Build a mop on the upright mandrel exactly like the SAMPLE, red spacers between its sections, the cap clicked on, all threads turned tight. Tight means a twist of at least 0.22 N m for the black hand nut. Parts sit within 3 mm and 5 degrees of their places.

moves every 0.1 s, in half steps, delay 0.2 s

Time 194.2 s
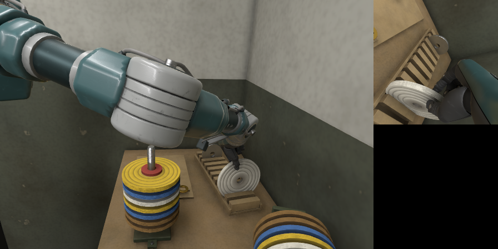C521 R542597415538592510474500597000t515536624i516558625m506544573r490540565l478539559e490521325

R498488500m500500497r500500497l501501498
R496478500m500500497r500500497l500501498
R494466502
R494452502m500500497r500501497l500500498
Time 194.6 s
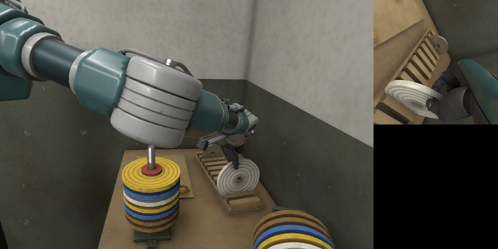C521 R542596415538592510474500597000t517537624i519558625m506544570r490540562l479540556e490521324

R494442500500498500500
R494428498496504504500m500500497r500501498l500501498e502464492
R494418496489516513500e506454498
R494412498481534527500t505522491m500501498r499501499l500501499e513448515
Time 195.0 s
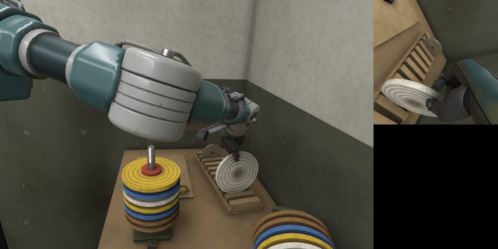C521 R542588415538592510474500597000t517537624i520558625m506544566r490541558l479540553e490518322

R492416494474556541500e518448529
R488424491469572548500e520446537
R485434487471580551500t507522491i500477489m500500499r500501499e516452539
R479442487475584549500
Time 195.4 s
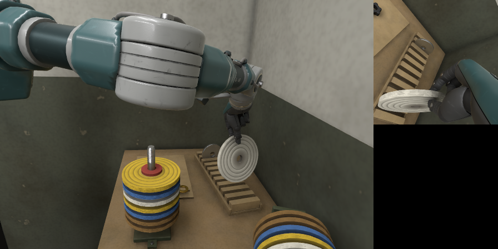C521 R541574414526596497489506599000t513538623i520558625m506544564r490542557l478541552e492508324

R473446487478586545500
R465448486476588543500
R457448486476588539500t506523490i503478490e503468514
R449454481474588539500e496468500
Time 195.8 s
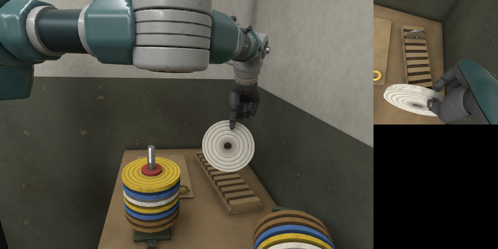C521 R537561410484596476537528589000t515537624i517558625m506545563r490542556l478542551e494499330

R443460473474588541500e494478492
R440468465473586547500e491488481
R438478455477582551500e488498469
R435490442483578557500e479510449
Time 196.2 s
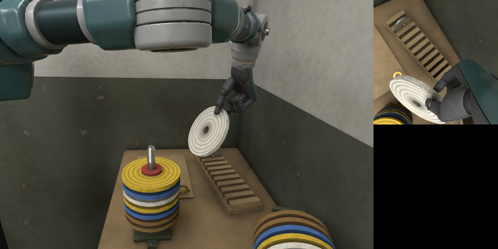C521 R526551407445582484568555548000t518537624i516558625m506545562r490542556l478542551e494493330

R434502430491576564500
R430516418500572568500t501523490
R427526406510570571500
R425534404521564565500
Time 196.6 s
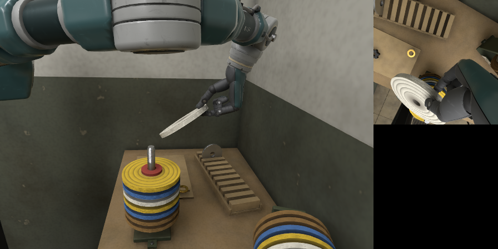C521 R512546397416552519552585498000t519537624i516558625m506545562r490542556l478542551e489495320

R429538410525554553500
R442536431522538537500
R460528456515520521500
R477518481508508508500t500523490
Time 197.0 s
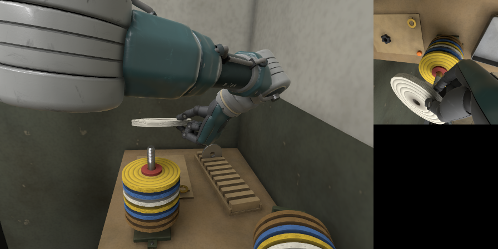C521 R498551379420510559508600495000t519537624i516558625m506545562r490542556l478542551e472503297

R490508493
hold
hold
hold
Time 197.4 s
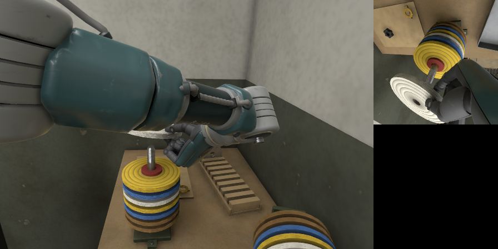C521 R493555374426498567499600501000t518537624i516558625m506545562r490542556l478542551e465505292

hold
hold
R496514498502500502500t499523490
R496530496504500504500
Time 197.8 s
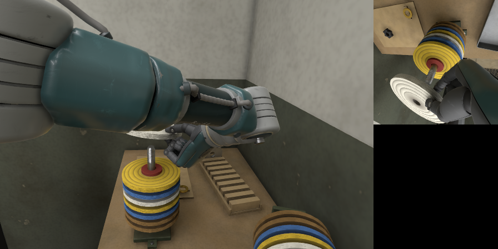C521 R493555373426498567499600501000t518537624i516558625m506545562r490542556l478542551e465505292

R496540496504500506500
R496538498504500504500
R496532498
R496526500
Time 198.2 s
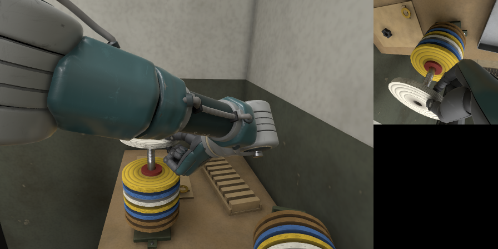C521 R493560372426495567496600503000t516537624i516558625m506545562r490542556l478542551e467505293

R496520502
R494518502
R492514502
R492510504
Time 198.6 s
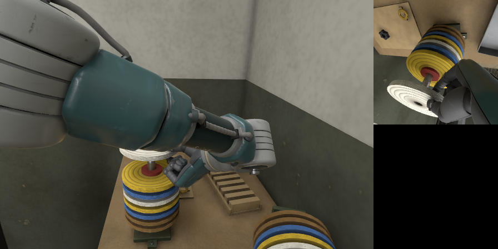C521 R493566372426494566496600504000t515537624i516558625m506545562r490542556l478542551e468506294

R494514504
R498518502
hold
hold
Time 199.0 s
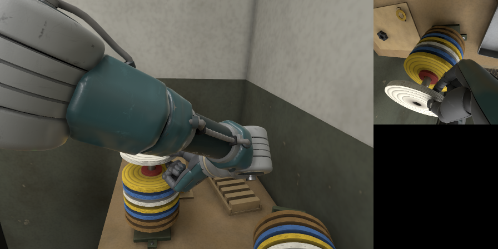C521 R492569372426494567496600504000t514537624i516558625m506545562r490542556l478542551e469507294

R496498500t505522491
hold
hold
R498504502496500496500
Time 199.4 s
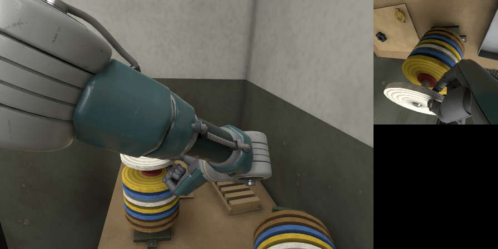C521 R492571372426494567496600504000t514537624i516558625m506545562r490542556l478542551e470507295

R498510502492500492500
R498518502491500487500
R496522502491500487500
R496522502493500490500
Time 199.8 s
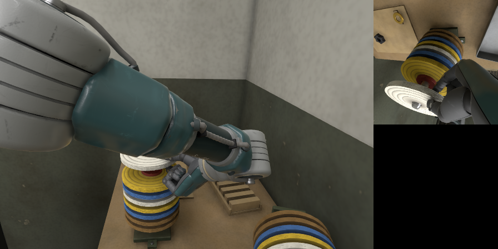C521 R492572372426498567498600501000t515537624i516558625m506545562r490542556l478542551e469507295

R496520502492500494500
R496516502
R496510502498500498500
hold
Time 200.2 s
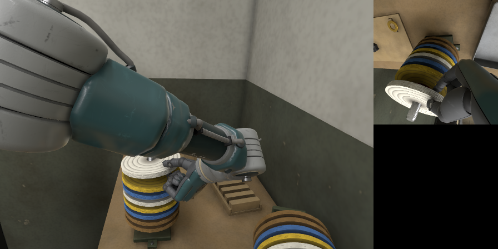C521 R492577372426507567505600496000t515537624i516558625m506545562r490542556l478542551e469507295

hold
R494500502
hold
hold
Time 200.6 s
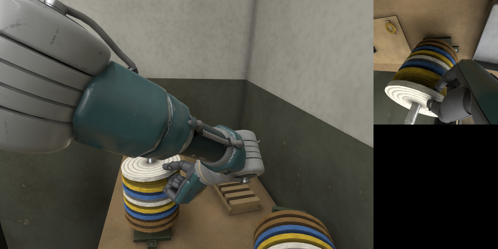C521 R492578372426508567506600495000t515537624i516558625m506545562r490542556l478542551e470507295

R496498502
Rt502512496i502489496
Rt499500500i500499500
R498496500t500499500i500501500
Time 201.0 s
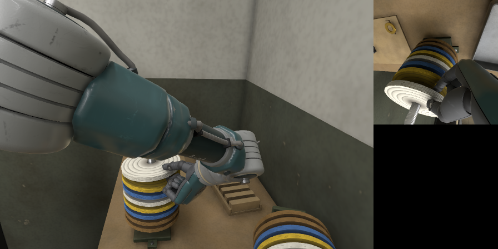C521 R492578372426508567506600495000t515537624i516558625m506545562r490542556l478542551e469507295

R500494500t500499500i499502500
R504494496t501499500i500502500
R511494491t501498500i500502500
R519492481t500491500i499509500m500499504r500500503l500499502
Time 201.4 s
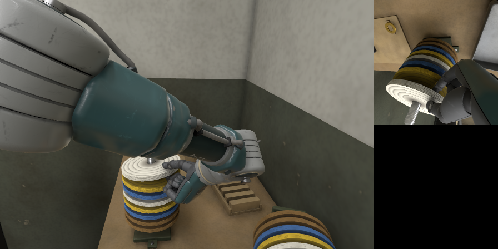C521 R492578372426508567506600495003t515535624i516560625m506545562r490542556l478542551e469507295

R527486473t500485500i499514500r500499504l501497503e506492502
R534474468t500482500i500518500m500499507r500497504l501498505
R536456468t500483500i500515500m500500506r500499505
R530442470i500508500m500500506r500499505l500500502
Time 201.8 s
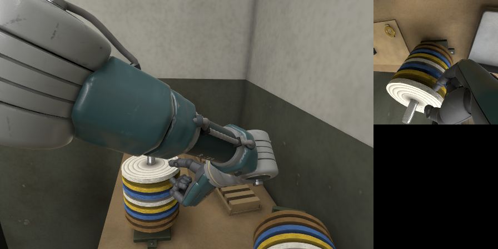C521 R497576368426508567506600495020t515523624i515573625m506544566r490542559l479539554e470507295

R521432477m500500504r500500504l500500502
R513438485
R506452492l500500502
R502472496r500500501
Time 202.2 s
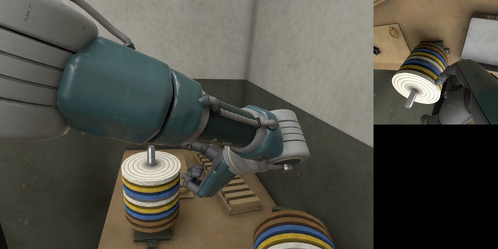C521 R504564362426508567506600495038t515510624i515584625m506543573r490540565l478539558e468505294

hold
R498496500
Rl501500501
R496498502
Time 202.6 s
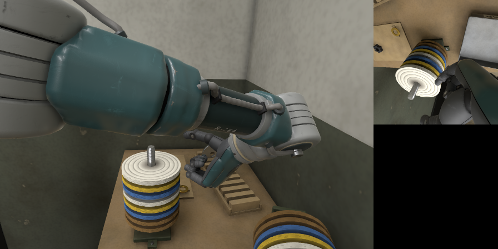C521 R505559361426508567506600495039t515509624i515584625m506543574r490540566l478539559e467504293

hold
Rt500498501i501504501m500500505
Rt500491501i503511501m499502521
Rt500484500i505514500m498524542
Rt500483498i506517498m499555543
Rt500488498i506511498m501553527
Rm502537507
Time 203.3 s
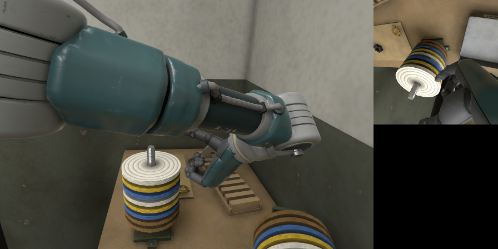C521 R504559361426508567506600495056t515500625i518594626m505547599r490540566l479539560e467504293

Rm501516500
hold
R498500504498498498500t500502501i500498501m500497500
R501502518496490496500t500508502i500492501m500489500
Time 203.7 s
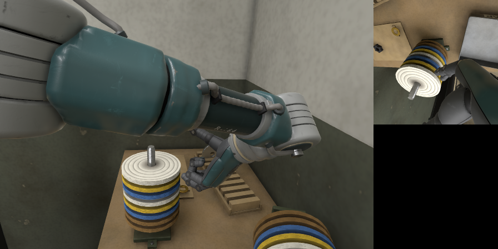C521 R504559361426508567506600495096t515488623i524604625m506603626r490540566l479539560e467504293

R504504538493478490500t500513501i500489500m500488500
R512512575489456477500t500513501i500490500m500489500
R516520605488436467500i500491499m500488500e593490597
R523526629490424459500i500489500m500488500e599486626
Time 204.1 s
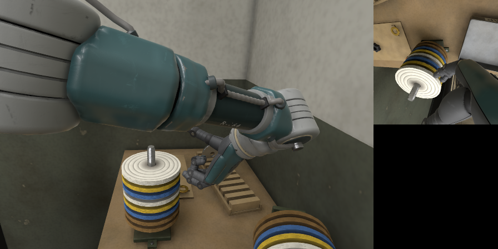C521 R505560364422512561509599493085t515495624i524595626m506595625r490540566l479539560e471504296

R525530636496420456500t500503498i500489500m500488500e589488635
R523530635506418454500t500507499i500488500m500488500e571494634
R523530631514418455500t500509500i500488500m500488500e555500629
R525532630520420457500t500511500i500487500m500487500e541504624
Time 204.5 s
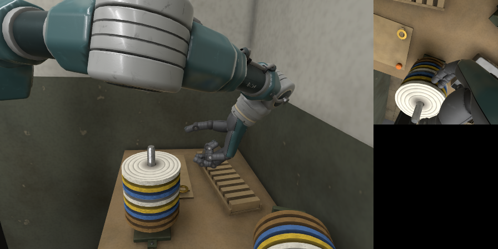C521 R509566386408537517537593499061t515505625i524582626m506581626r490540566l479539560e489502319

R525536628524420461500t500511500i500488500m500492500e530510616
R527536626530420464500t500511500i500494500m500494500
R527536626534420466500t500511500i500496500
R525536624536420468500t500508500m500499500
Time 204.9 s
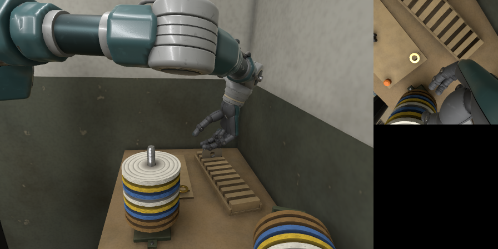C521 R516574411426562474553577536033t515517625i524566626m506565626r490540566l479539560e498502344

R521536621538418468500t501509498i499494498m500494498r500500499l500500499e498530580
R517536621542418466500t500502500i500499500m500499500r500500499l500500499e494534570
R513534621546420464500t500503499i500499499m500498499e491538556
R508538619550424463500t501512497i499496499m500496498r500500498l500500499e488550537
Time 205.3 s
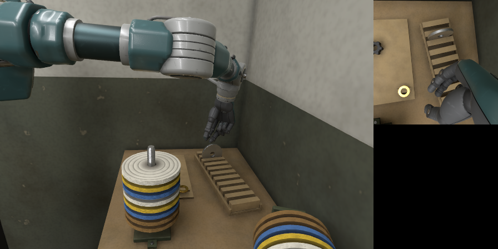C521 R522582436463583459534554577017t515529624i524561625m506562625r490540566l479539560e499508364

R508540613554430463500t500501500i500501500m500501500r500500501l500500501e486560529
R507546599552440465500t500505499i500498500m500499500r500500499l500500499
R508548581546454470500t499495502i501504501m500504502r500500501l500500501
R505544550531472482500
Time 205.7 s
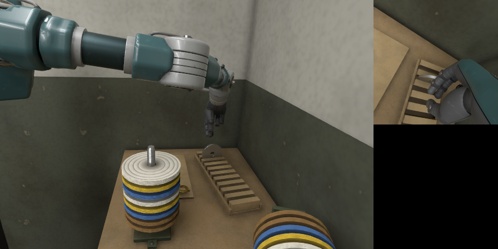C521 R526589461504598480495521598006t516537623i523558624m506558624r490540565l479539559e497516374

R507534524519488491500
R504520506
hold
hold
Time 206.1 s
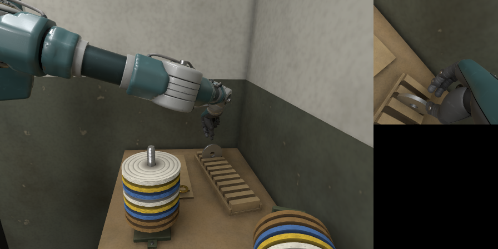C521 R528598474520598504474501597015t515532624i524562625m506562626r490540566l478539559e494528377

hold
hold
R498508500500498500500
R500518500
R500524500
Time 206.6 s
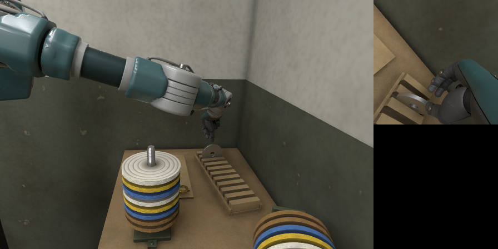C521 R529599474520598506474500597015t515532624i524562625m506562626r490540566l478539560e494529377

R500522500
R502528500
R504532502
R502532502
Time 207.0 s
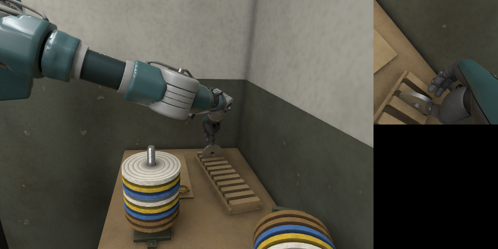C521 R529603474520598506473500596015t515532624i524562625m506562626r490540566l478539560e492532379

R502522502
R500512500
hold
hold
